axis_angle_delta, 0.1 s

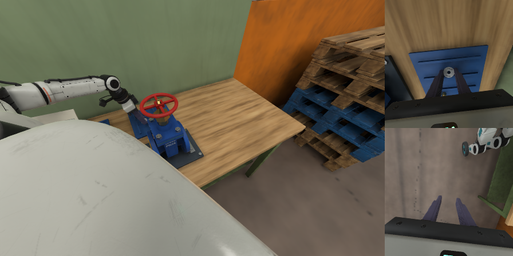R 382 -588 1128, 0 0 -100, 40 92 0, 45. L 345 600 805, 25 -7 -96, 30 95 1, 33. Base. Head 40 49. Camera 130 50 1325, 50 43 -75, 64 -76 0

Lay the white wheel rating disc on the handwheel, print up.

left position: 0.0 0.0 0.0; rotation: 0.19 -0.94 0.27 0.2; gripper: 3.2
base: 0.0 0.0 0.0
